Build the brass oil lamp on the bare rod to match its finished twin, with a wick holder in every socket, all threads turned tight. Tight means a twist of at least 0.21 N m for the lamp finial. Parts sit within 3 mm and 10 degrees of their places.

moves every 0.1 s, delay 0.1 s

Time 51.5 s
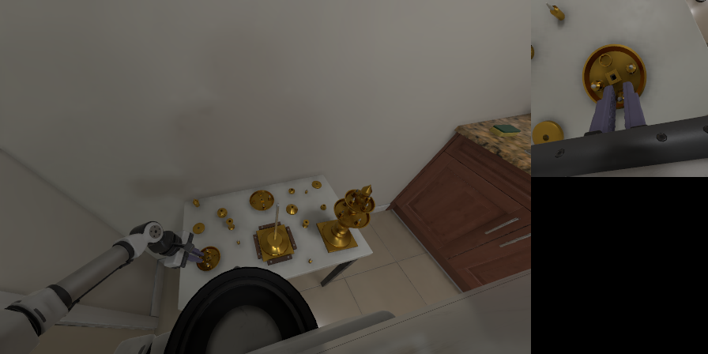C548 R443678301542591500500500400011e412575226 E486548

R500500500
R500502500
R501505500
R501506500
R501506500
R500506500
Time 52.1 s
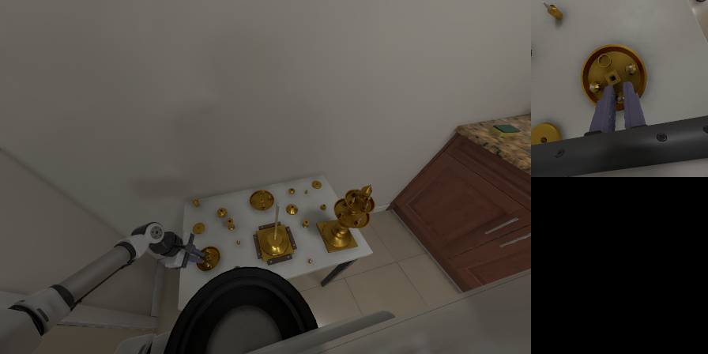C548 R444680301542591500500500400011e412577226 E486548

R500506500
R499506500
R500505500
R500504500
R500502500500500500510
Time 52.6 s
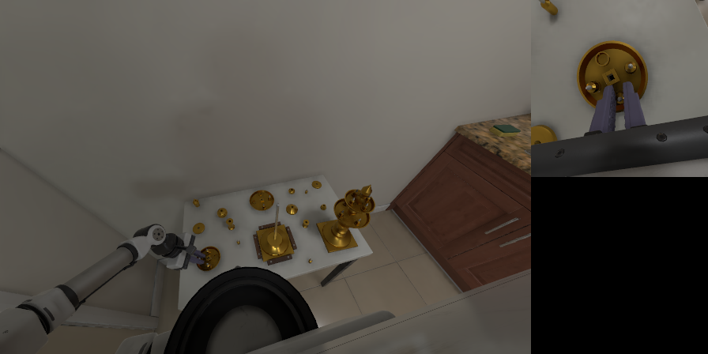C548 R444683301542591500500500400011e411578227 E486548

R500501500
hold
hold
hold
hold
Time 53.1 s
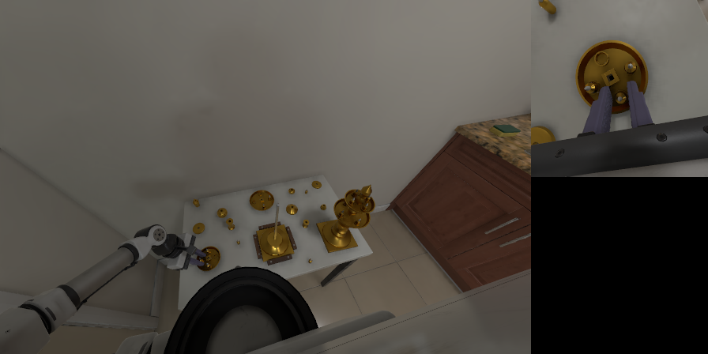C548 R444683301542591500500500400021e411579227 E486548

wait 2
R496488500500504500500
R492476499500510499505
R494469497500519499500
R501468496500527498500
R509467496499531498500
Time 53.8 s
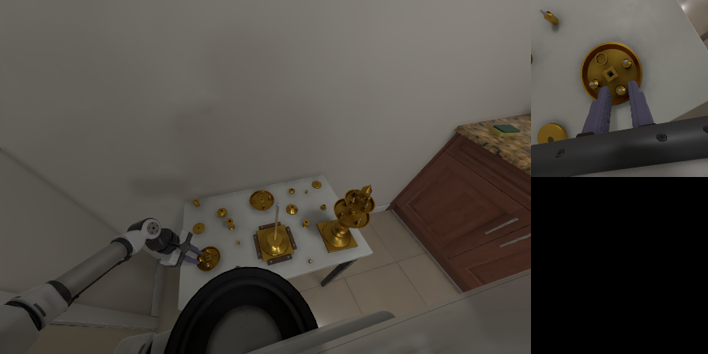C548 R442673300543590492481500402026e411572229 E486548

R515467494499532498500
R521466492498532498500
R524465491498532498500
R527465491498531498500
R529466491498531498500
